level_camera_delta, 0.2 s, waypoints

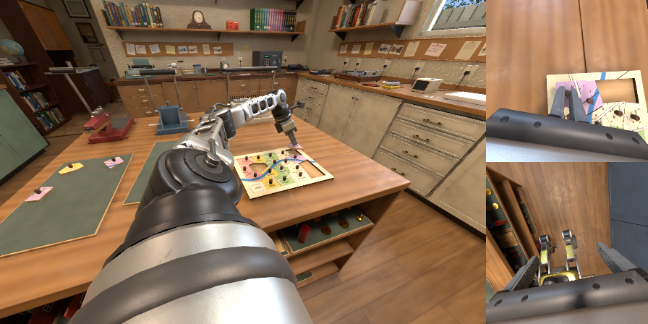R 300 74 -153, 0 100 0, 31 0 -95, 110. L 225 336 641, 49 87 2, 4 -1 -100, 10. Base. Head 72 35. Camera 405, 0 57 82, 100 0 0

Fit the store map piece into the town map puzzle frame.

R500500500 L501504500500500500490
